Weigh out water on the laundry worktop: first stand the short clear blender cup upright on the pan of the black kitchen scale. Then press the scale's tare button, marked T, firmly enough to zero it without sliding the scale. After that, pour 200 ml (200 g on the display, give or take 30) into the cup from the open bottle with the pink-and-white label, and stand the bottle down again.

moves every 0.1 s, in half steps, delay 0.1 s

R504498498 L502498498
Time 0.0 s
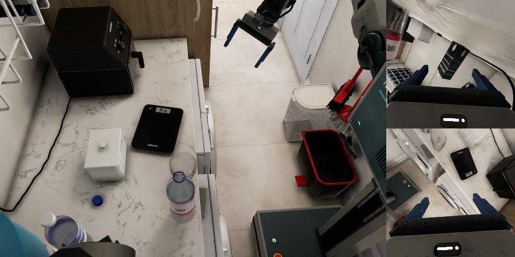C554 R539664449459590487418470549110e626603520 L485727288412507546461543419110e623732272

R504498496498500500500
R503502488492500499500
R504506474482500497500
R505512454470500494500
R504514436457500491500
R504512418441502488500
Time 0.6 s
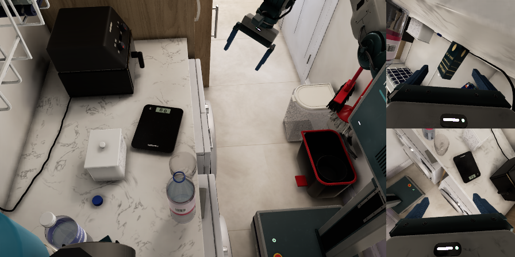C554 R540665445461589478417476551110e625606521 L485727288412507546461543419110e623732272

R502504406429506487500
R499494398417510484500
R491478401407516484500
R478464410397524479500e491630511
R465452427391532477500e493642510
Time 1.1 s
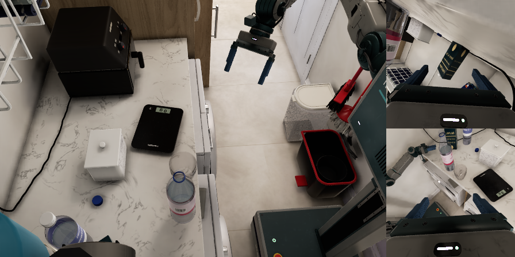C554 R539666425467569436420516558110e621622524 L485727288412507546461543419110e623732272

R449448456388540470500e504634500
R435452488388548466500
R420468523388556460500
R412496554393564455500
R412532580399568447500
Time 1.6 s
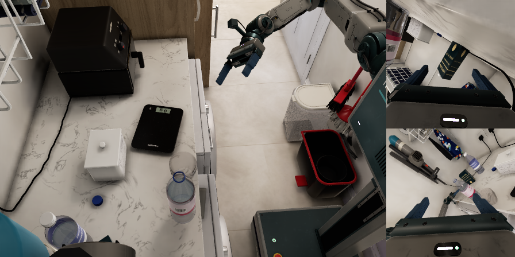C554 R527656416451510414449577538110e622654524 L485727288412507546461543419110e623732272

R419572597406568440500
R435608602414566434500
R453640599422562431500
R476662587431556429500
R497672568439550430500
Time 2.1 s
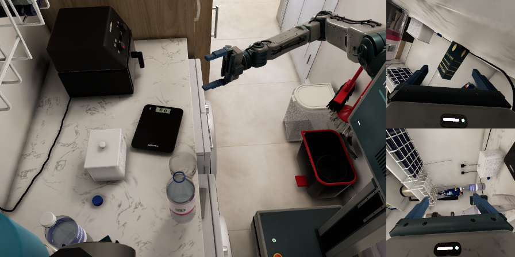C554 R509673436413493451500599485110e631685514 L485727288412507546461543419110e623732272

R517670549446544432500
R532660530454536437500
R539640517462528445500
R540616505469522454500
R534588498476514464500
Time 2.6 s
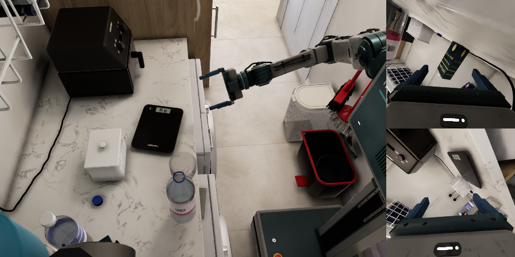C554 R511710447406526478534574442110e643703502 L485727288412507546461543419110e623732272

R526560496484510475500
R516530497
R508510499
R504500500500500498500
hold
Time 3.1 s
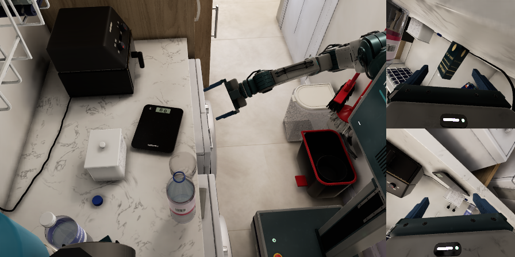C554 R516723447410540481541560431110e647708497 L485727288412507546461543419110e623732272

hold
hold
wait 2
R504494498
R504492498
R504494498
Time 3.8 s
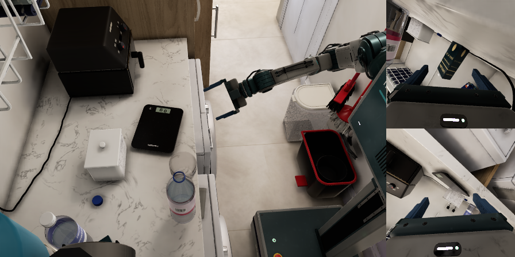C554 R516723447410540481541560431110e647707497 L485727288412507546461543419110e623732272

hold
hold
R496494476494498494500
R489492449489498487500
R480486412481496479500
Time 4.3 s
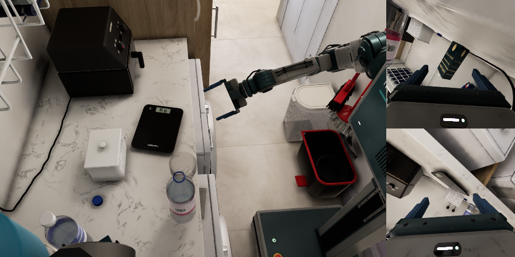C554 R516723445411542480543558431110e646708496 L485727288412507546461543419110e623732272

R473484388476492472500
R471480370472490468500
R469478366470490466500
R469476364470490466500
R471476366470490466500
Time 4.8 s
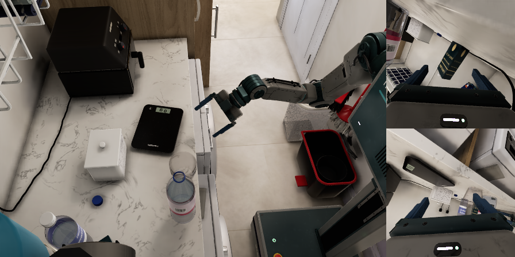C554 R510720420424555467557533424110e630730467 L485727288411507546461543419110e623732272

R473478372472490466500
R476478382474492468500
R482482407480494475500
R488486435485496483500
R496492468
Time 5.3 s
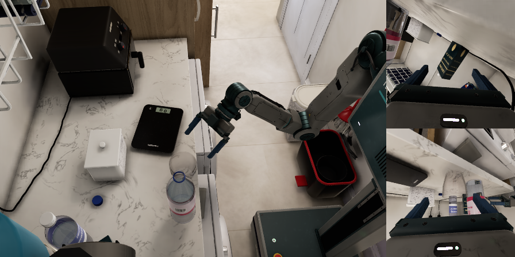C554 R504716394440563451566504425110e609736432 L485727288411507546461544419110e623732272

R501494488496498496500
R502496500
hold
hold
hold
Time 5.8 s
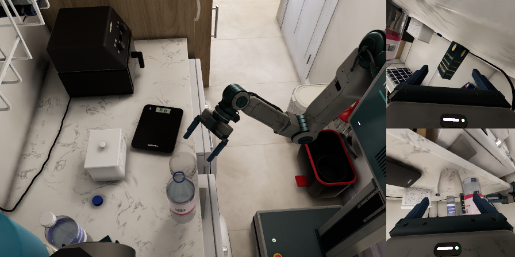C554 R503715391442564449566500425110e606736427 L485727288412507546461543419110e623732272

R502498500
hold
R502500502
hold
hold
hold
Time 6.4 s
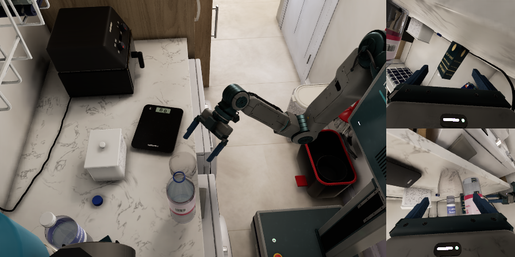C554 R503715391442564449566500425110e606736427 L485727288412507546461543419110e623732272

R491512491
R475528480
R458544465
R451554459
R449556454
R453552459
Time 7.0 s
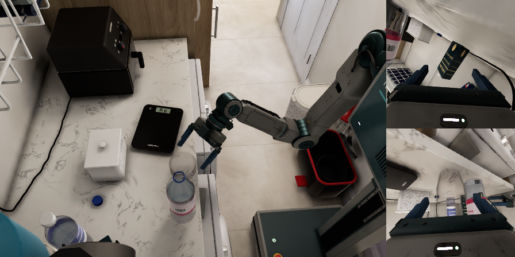C554 R497723386443564449567500425110e605735420 L485727288412507546461543419110e623732272

R462540467
R473530478
R487516487
hold
hold
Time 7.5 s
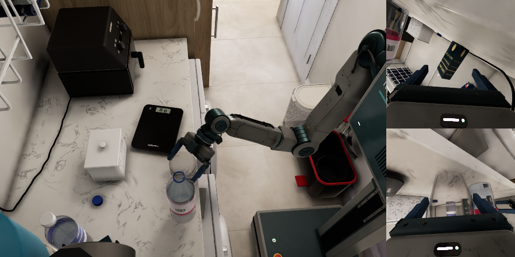C554 R489732378443564449566500425110e603734412 L485727288412507546461543419110e623732272

R502496502500500500494
L502496502
hold
hold
R502498502500500500494
hold
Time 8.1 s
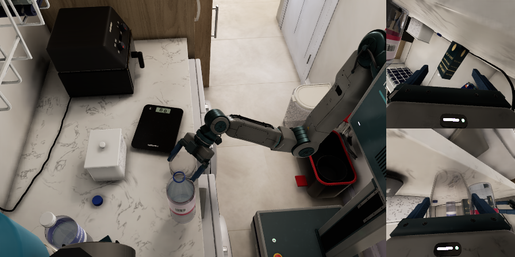C554 R489732378443564449566500425098e602734412 L485727288412507546461543419110e623732272

R502498502500500500494
hold
R502498500500500500494
hold
hold
hold
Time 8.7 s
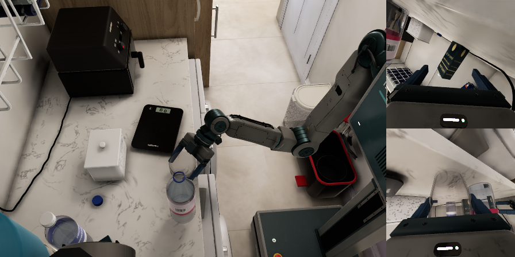C554 R489732378443564449566500425091e602734412 L485727288412507546461543419110e623732272

R502476502
R500456506500502502500
R491432521500506502500
R479428543500514500500
R461444572500522500500
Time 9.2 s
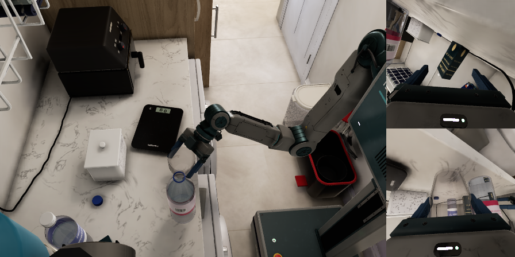C554 R488725380441564450565500424091e600733412 L485727288412507546461544419110e623732272

R448470595500530500500
R438492610500534500500
R438498616500536500500
R438496616500536502500
R440496614500536502500
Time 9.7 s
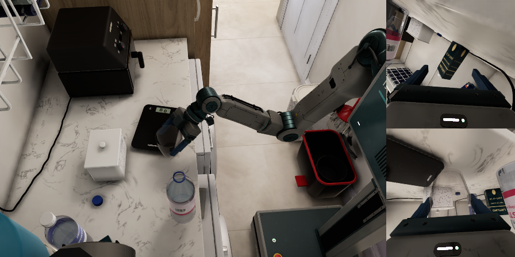C554 R475720401432564465545500411091e591730426 L485727288412507546461543419110e623732272

R440496612500536502500
R442498610500534500500
R454508593500530500500
R465520570500522500500
R481530539
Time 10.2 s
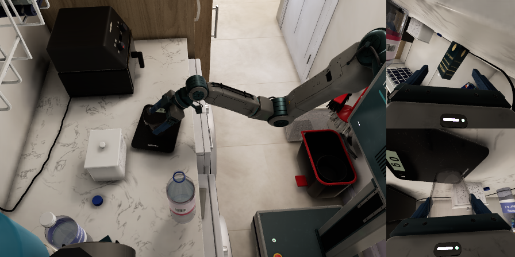C554 R462721425425564483522499402091e584725440 L485727288412507546461543419110e623732272

R495532516502506502500
R502528502
R504520498
R504510498500500500500
R502502500
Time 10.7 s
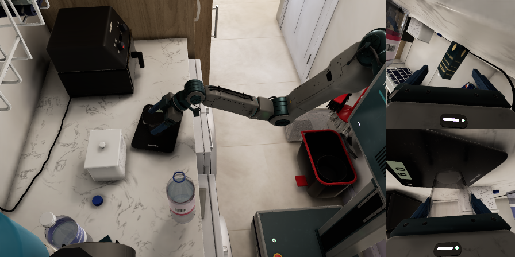C554 R460727428424564487518501402091e586726441 L485727288412507546461543419110e623732272

hold
hold
R502500500500500500519
hold
hold
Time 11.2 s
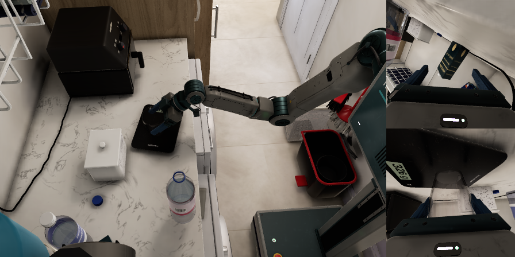C554 R460727428424564486518500402091e585726441 L485727288412507546461543419110e623732272

hold
hold
hold
R512490503
R528476506
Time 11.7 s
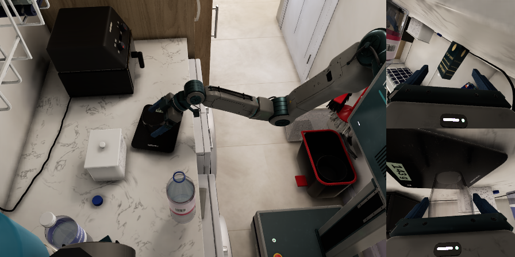C554 R460728428424564486518500402110e586726441 L485727288412507546461543419110e623733272

R547458509500500500460
R565442512500500500460
R576442529500498500460
R577450553
R551462582500496498460
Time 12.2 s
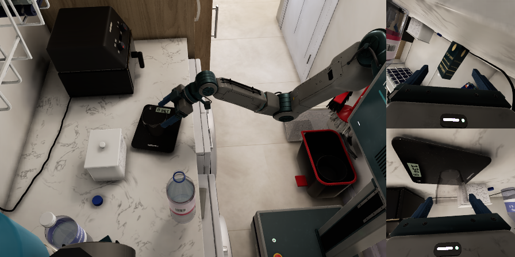C554 R472718431424564486518500402080e591727448 L485727288412507546461543419110e623732272

R509466601500494498460
R467472610500494498460
R441480608500494498470
R428508587500496498500
R424542555500496498500
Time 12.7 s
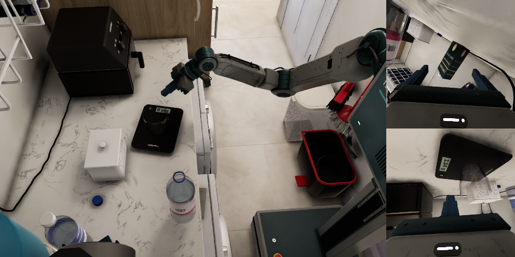C554 R469713453426565483522500402000e591718471 L485727288412507546461543419110e623732272

R430572521500496500500
R440584496500496500500
R453576487
R469556486
R483534489
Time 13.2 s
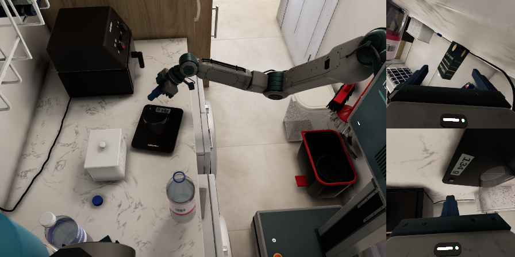C554 R454728457427565481525499403000e583715466 L485727288412507546461543419110e623733272

R494514494502500500500
hold
hold
hold
hold
R504514498
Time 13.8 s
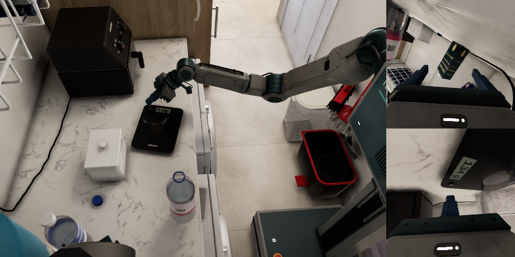C554 R453731456427566481525500403000e581716463 L485727288412507546461543419110e623732272

R508528499
R510534499
R506526500
R504518500
R504516500
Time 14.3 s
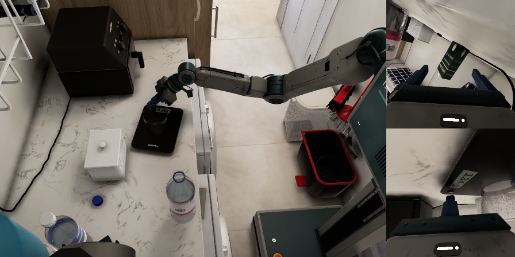C554 R453737456427566481525500403000e583717462 L485727288412507546461543419110e623732272

R502514500
R502512500
hold
hold
R502496500
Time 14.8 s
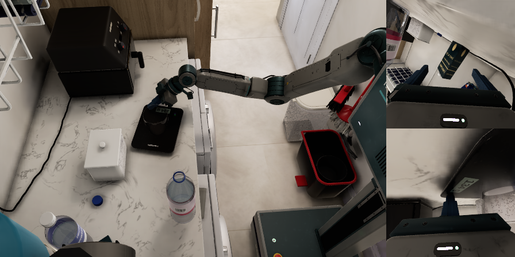C554 R454739456426565481525500403000e583718461 L485727288412507546461543419110e623732272

R502482502
R500466502
R502454500
R504456498
R504466498
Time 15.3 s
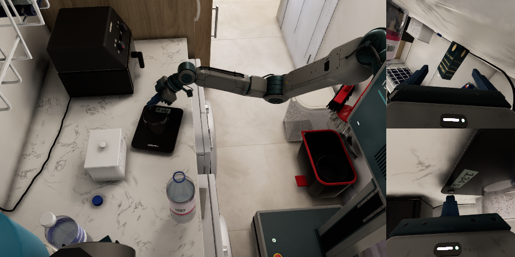C554 R453735456427566482525500403000e583717462 L484727288412507546461543419110e623733272

hold
R500490500
hold
hold
hold
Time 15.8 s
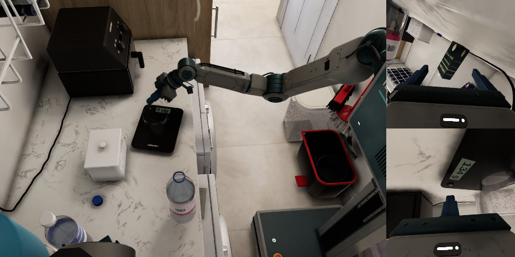C554 R453731456427566482525500403000e582716463 L485727288412507546461543419110e623732272

hold
hold
R502496498
R502496498
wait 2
R511478491500494500500
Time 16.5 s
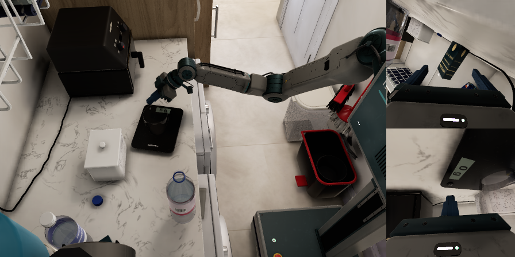C554 R453731456427566482525500403000e582716463 L485727288412507546461543419110e623732272

R519458479498488500500
R530430466498478502500
R539412455498472502500
R548400443500466502500
R551398429498464502500
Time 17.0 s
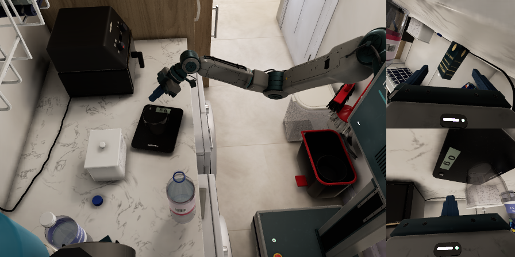C554 R459719450429565471537500407000e583715466 L485727288412507546461543419110e623732272

R554406417498460502500
R554416405498458502500
R555432393498456502500
R556446385498454502500
R554462377498454502500
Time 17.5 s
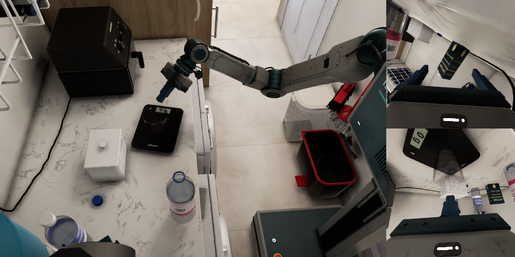C554 R470700430440563451564500423000e580713466 L485727288412507546461543419110e623732272

R553476373498456500540
R551486371498456500540
R551488371498456502540
R549488373496456502540
R547486373496458502540
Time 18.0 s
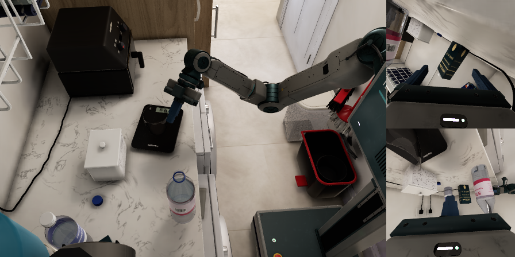C554 R482696403460562433586500448000e575717450 L485727288412507546461543419110e623732272

R545486373498458502540
R543484375498458502540
R538480378498458502540
R534478388498462500539
R526482412500470500500
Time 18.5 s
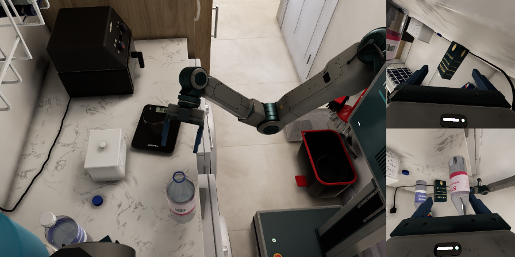C554 R491693375483560422598500478101e571718426 L485727288412507546461543419110e623733272

R520484439500478500500
R512490469
R507494488
hold
hold
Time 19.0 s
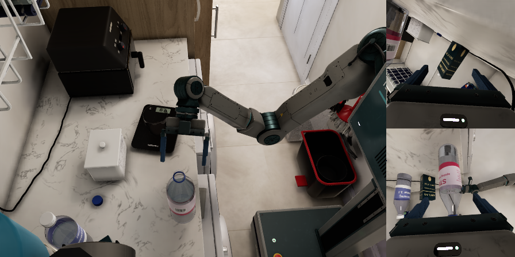C554 R494691364493560421600500490110e568715413 L485727288412507546461543419110e623732272

hold
hold
hold
R502498504
hold
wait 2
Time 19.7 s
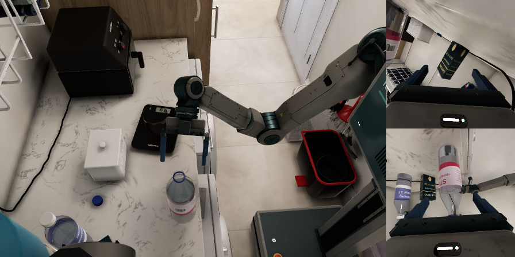C554 R494691364492560421600500490110e568715414 L485727288412507546461543419110e623732272

R502498502
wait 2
R501510484
R498526466
R498542444
R497550432
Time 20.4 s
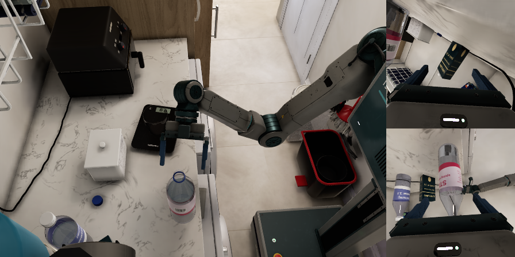C554 R493694361492560421600500490110e569716411 L485727288412507546461543419110e623732272

R495550429
R496548436
R497536450
R498526464
R499514480
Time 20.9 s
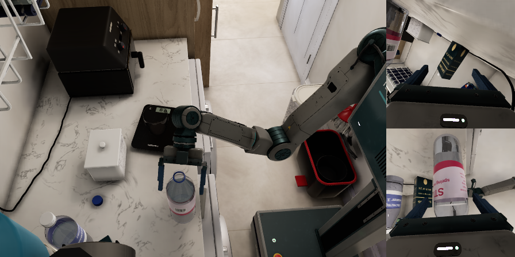C554 R492705346493560421600500490110e574717399 L485727288412507546461544419110e623733272

hold
hold
R504496502500500502460
R504496502500500502460
R502496502500500500460
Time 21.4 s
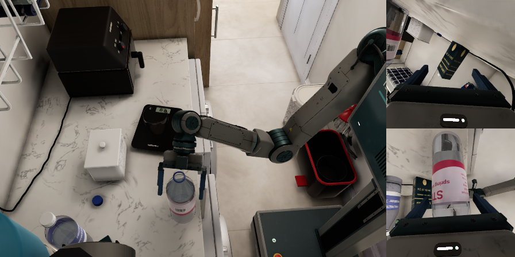C554 R492707344492560421600500490110e575717397 L485727288412507546461543419110e623732272

hold
R502498502498500500460
R502498504498500500460
R502498502500500500490
R502498502500500500490
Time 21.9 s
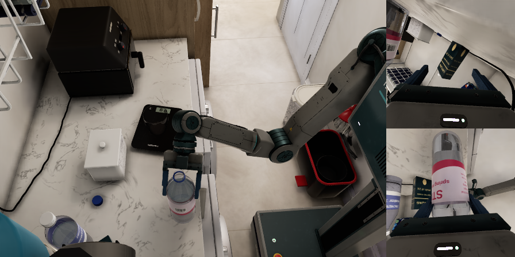C554 R492706345492560420600500490083e575717397 L485727288412507546461543419110e623732272

R502498502500500500490
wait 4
R502474504498502498500
R499454508498504494500
R497450516497514488500
R495464522495522482500
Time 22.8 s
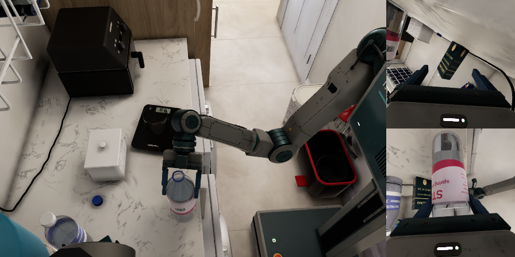C554 R492704345493560421599498489083e574716397 L484727288412507546461544419110e623733272

R496482530494528476500
R494492532490530471500
R492498532490532469500
R490502529488532469500
R490502529488534471500
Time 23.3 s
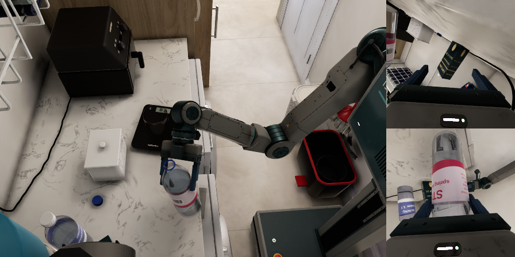C554 R490701350488559420593478470083e573717401 L485727288412507546461543419110e623733272

R492502530486532471500
R494502532484532473500
R492502536482532473500
R491502540480532473500
R489504543480532473500
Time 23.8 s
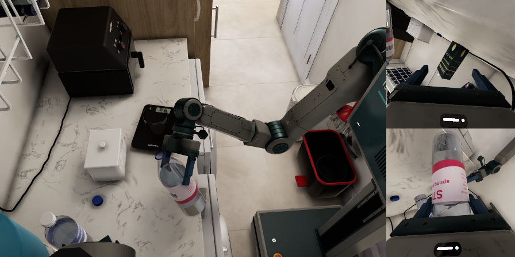C554 R487703356480554418576455452083e576720408 L485727288412507546461544419110e623733272

R489506547478532474500
R487506549478532476500
R488506553476532476500
R488506555476532476500
R486506559473532478500
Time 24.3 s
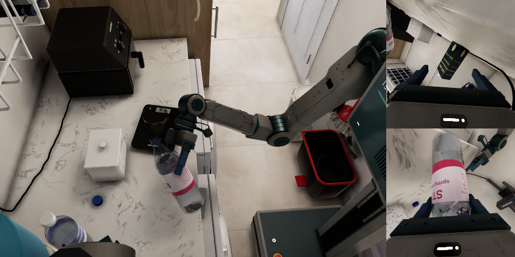C554 R483706366469545417552434445083e580724418 L484727288412507546461544419110e623733272

R484508561471532480500
R484506561471532482500
R486508563471532484500
R486508563469532486500
R484510565469532486500
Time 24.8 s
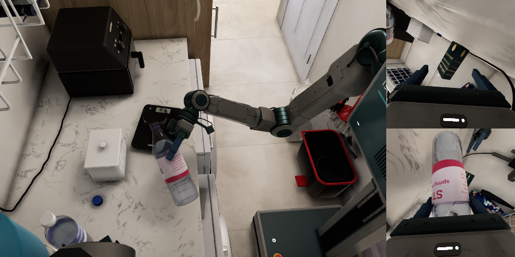C554 R478709379453535418527418450083e586728431 L484727288412507546461543419110e623732272

R476514561469528488500
R468520556473526490500
R467524544476522492500
R470522532482516495500
R481510517488508497500
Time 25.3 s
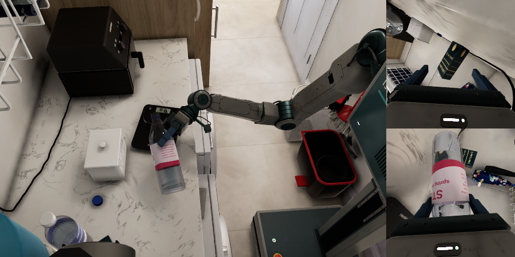C554 R471715392438523425510407464083e592729439 L485727288412507546461543419110e623732272

R493500508
hold
hold
hold
hold
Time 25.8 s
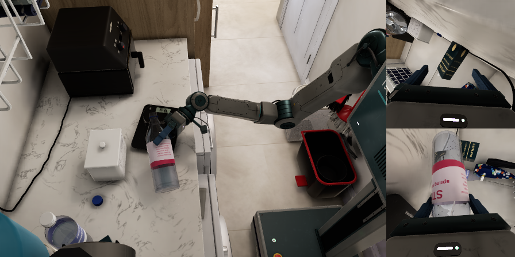C554 R468717394436522426507406466083e591729440 L484727288412507546461543419110e623733272

hold
R504490498
R506488496
hold
hold
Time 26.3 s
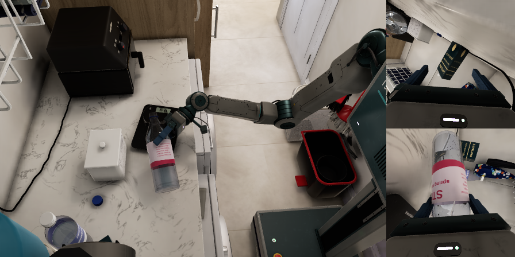C554 R468717394436522426507406466083e591729440 L484727288412507546461543419110e623733272

hold
hold
hold
hold
hold
